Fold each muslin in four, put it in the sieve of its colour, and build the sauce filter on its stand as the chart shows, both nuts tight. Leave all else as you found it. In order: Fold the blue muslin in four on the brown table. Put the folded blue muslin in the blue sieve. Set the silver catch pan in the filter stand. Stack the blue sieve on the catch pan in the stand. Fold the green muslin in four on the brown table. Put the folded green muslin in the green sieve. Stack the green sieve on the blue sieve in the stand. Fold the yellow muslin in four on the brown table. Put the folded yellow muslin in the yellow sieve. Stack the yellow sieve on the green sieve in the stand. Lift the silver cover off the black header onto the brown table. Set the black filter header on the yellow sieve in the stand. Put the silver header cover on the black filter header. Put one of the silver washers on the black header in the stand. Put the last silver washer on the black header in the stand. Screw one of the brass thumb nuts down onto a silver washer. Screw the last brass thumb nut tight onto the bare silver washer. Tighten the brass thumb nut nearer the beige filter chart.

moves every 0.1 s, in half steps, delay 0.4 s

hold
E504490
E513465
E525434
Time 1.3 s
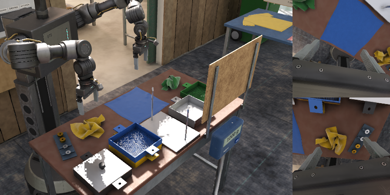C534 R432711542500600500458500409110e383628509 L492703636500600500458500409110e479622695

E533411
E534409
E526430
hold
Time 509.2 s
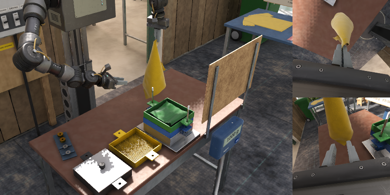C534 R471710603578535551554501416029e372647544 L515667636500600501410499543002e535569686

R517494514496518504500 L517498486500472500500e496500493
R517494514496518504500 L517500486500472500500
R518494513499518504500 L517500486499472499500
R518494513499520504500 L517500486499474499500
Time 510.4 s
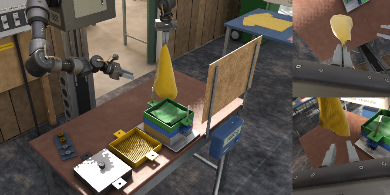C534 R482707611588544517519501402029e381657550 L525667627500600500401500488002e535573683

R518496513500522503500e532532533 L518500485500474500500
R521498510501522504500e532536538 L517500483500474500500
R523496509501522504500e532534541 L516498484500472500500
R525496509500522503500e537532545 L516500484500472500500
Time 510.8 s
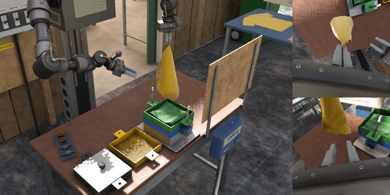C534 R486706613588547505506500400029e387663555 L528667624500600500405500469002e535574681

R524496510500522503500 L516500484499472499500
R527498507501522504500 L516500484499472499500
R527498507501522504500 L516498484500472500500
R530496504501522504500 L516500484500472500500
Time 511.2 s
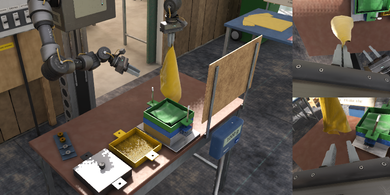C534 R490706615587549493491501400029e393669562 L531667621500600500412500452002e535576679

R530498504500522503500 L517500483500474500500
R533496504501524504500 L517500483500472500500e492504486
R533498504501522504500e582474543 L516500484500472500500
R533496504501522504500 L516500484499472499500
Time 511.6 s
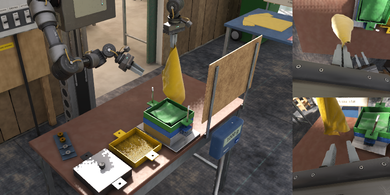C534 R495705617583552480476501403029e402674571 L534667618500600500423500436002e534578677

R533496502500522503500e573462534 L516500484499472499500
R533496504503522503500e564466536 L516498482500472500500
R533498502501522504500e549474533 L516498482500474500500
R533498502501522504500e537486534 L516500482500472500500
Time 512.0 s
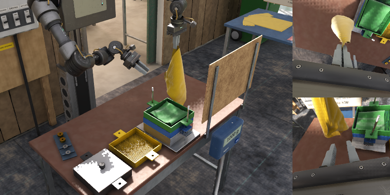C534 R502705618578554469462502408029e415673580 L538667614500600500436500423002e533579674

R534498500501522504500e528494540 L516500484500472500500
R534498500501522504500 L516500484500472500500
R535498502501522504500 L516500484500474500500
R537498503501522504500 L516500482499472499500
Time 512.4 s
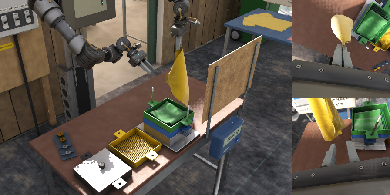C534 R508705618571556458448501414029e428667587 L541667611500600500452500412002e531581670

R534498503501520504500 L516500482499474499500
R528498503501518501500 L513500484500478500500e490520482
R521500501501512501500 L509498489500484500500e493524482
R511500500500506500500 L503498494500490500500e497518489
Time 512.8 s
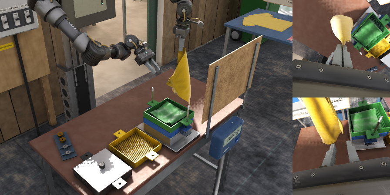C534 R515704618562558448436501423029e433666596 L544667608500600500469500405002e529583667

L501500499e499504496
Le499498499
R499498501500500500500
hold
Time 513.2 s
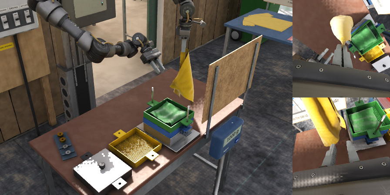C534 R521704619555560442428500431029e437667605 L546667605500600500483500402002e527587663

hold
hold
hold
hold
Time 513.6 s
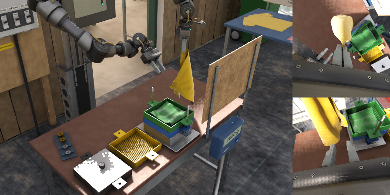C534 R521704619555560442428500431029e437667606 L546667605500600500484500401002e527587662

hold
hold
hold
hold
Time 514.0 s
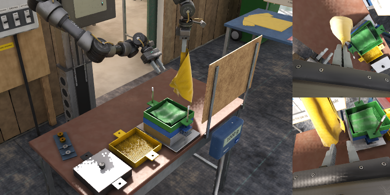C534 R521704619555560442428500431029e437667606 L547667605500600500484500401002e527587663

hold
hold
hold
hold
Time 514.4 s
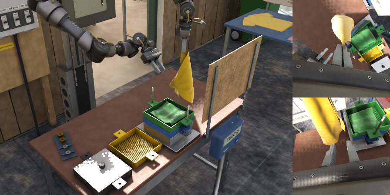C534 R521704619555560442428500431029e437667606 L547667605500600500484500401002e527587663

hold
hold
hold
hold
